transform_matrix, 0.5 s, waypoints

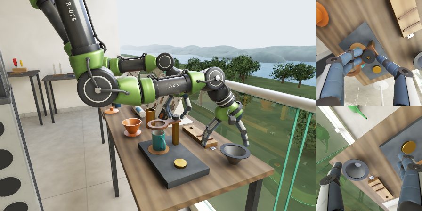R 518 -411 139, 0 1 -100, -74 68 1, 126, tips 0 -75 146, 12 74 146, -12 74 146. L 497 -175 176, -6 8 -100, 62 -78 -10, 33, tips 0 26 145, 12 -24 147, -12 -25 147. Base. Camera -18 -744 471, 56 77 -31, 80 -59 -1
right matrix: -0.677 -0.736 -0.001 0.518 -0.736 0.677 0.008 -0.411 -0.005 0.007 -1.000 0.139; gripper: 0.126; thumb: 0.000 -0.075 0.146; index: 0.012 0.074 0.146; middle: -0.012 0.074 0.146
left matrix: 0.784 0.618 -0.057 0.497 0.621 -0.780 0.081 -0.175 0.006 -0.099 -0.995 0.176; gripper: 0.033; thumb: 0.000 0.026 0.145; index: 0.012 -0.024 0.147; middle: -0.012 -0.025 0.147
base: 0.000 0.000 0.000

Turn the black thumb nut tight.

right matrix: -0.677 -0.736 -0.002 0.518 -0.736 0.677 0.007 -0.411 -0.004 0.006 -1.000 0.139; middle: -0.012 0.073 0.146
left matrix: 0.784 0.618 -0.058 0.497 0.621 -0.780 0.082 -0.174 0.006 -0.100 -0.995 0.176; gripper: 0.008; thumb: 0.000 0.009 0.140; index: 0.012 -0.007 0.143; middle: -0.012 -0.010 0.143
